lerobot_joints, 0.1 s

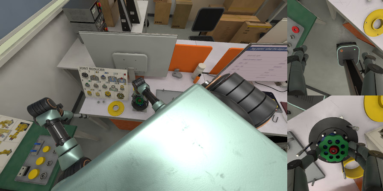R joints 4 2 86 3 -89 -25, 443 -252 109, 1 1 -100, 90 43 1, 64, tips 0 -42 145, 12 39 147, -12 39 147. L joints 17 -6 93 -6 -110 81, 501 200 243, 0 0 -100, -16 -99 0, 126, tips 0 75 145, 12 -74 147, -12 -74 147. Torso joints 892. Base. Camera 107 -40 886, 39 -30 -87, -60 -80 0
{"right_j1.pos": 4.1, "right_j2.pos": 2.4, "right_j3.pos": 86.0, "right_j4.pos": 2.9, "right_j5.pos": -89.3, "right_j6.pos": -25.4, "right_grip.pos": 51, "right_thumb_x.pos": 0.0, "right_thumb_y.pos": -42.4, "right_thumb_z.pos": 145.4, "right_index_x.pos": 11.5, "right_index_y.pos": 38.8, "right_index_z.pos": 146.7, "right_middle_x.pos": -11.5, "right_middle_y.pos": 38.8, "right_middle_z.pos": 146.6, "left_j1.pos": 17.3, "left_j2.pos": -6.5, "left_j3.pos": 93.1, "left_j4.pos": -6.5, "left_j5.pos": -110.4, "left_j6.pos": 80.5, "left_grip.pos": 100, "left_thumb_x.pos": 0.0, "left_thumb_y.pos": 75.1, "left_thumb_z.pos": 145.4, "left_index_x.pos": 11.5, "left_index_y.pos": -74.1, "left_index_z.pos": 146.5, "left_middle_x.pos": -11.5, "left_middle_y.pos": -74.1, "left_middle_z.pos": 146.5, "t1.pos": 892.2, "forward.pos": 0.0, "left.pos": 0.0, "turn_left.pos": 0.0}

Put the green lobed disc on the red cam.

{"right_j1.pos": 4.2, "right_j2.pos": 2.3, "right_j3.pos": 85.1, "right_j4.pos": 2.8, "right_j5.pos": -88.6, "right_j6.pos": -25.4, "right_grip.pos": 39, "right_thumb_x.pos": 0.0, "right_thumb_y.pos": -30.3, "right_thumb_z.pos": 144.4, "right_index_x.pos": 11.5, "right_index_y.pos": 29.2, "right_index_z.pos": 145.8, "right_middle_x.pos": -11.5, "right_middle_y.pos": 29.9, "right_middle_z.pos": 145.6, "left_j1.pos": 17.3, "left_j2.pos": -6.5, "left_j3.pos": 93.1, "left_j4.pos": -6.5, "left_j5.pos": -110.4, "left_j6.pos": 80.5, "left_grip.pos": 100, "left_thumb_x.pos": 0.0, "left_thumb_y.pos": 75.2, "left_thumb_z.pos": 145.4, "left_index_x.pos": 11.5, "left_index_y.pos": -74.1, "left_index_z.pos": 146.5, "left_middle_x.pos": -11.5, "left_middle_y.pos": -74.1, "left_middle_z.pos": 146.5, "t1.pos": 892.2, "forward.pos": 0.0, "left.pos": 0.0, "turn_left.pos": 0.0}
